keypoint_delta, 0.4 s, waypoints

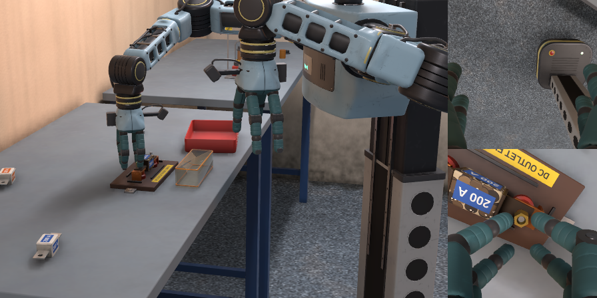R -219 559 1688, 0 100 0, 25 0 -97, 16, tips 18 -16 131, 19 16 131, -19 16 131, -19 -16 131. L 58 360 1232, 0 100 0, -24 0 97, 112, tips 19 66 131, 19 -66 131, -19 -66 131, -19 66 131. Base. Camera 1466, 0 30 95, 100 0 0

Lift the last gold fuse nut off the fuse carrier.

R501500500498500492498500509t500503500i500494499m500494499r500506499 L501500500499500501499500501 B500500500
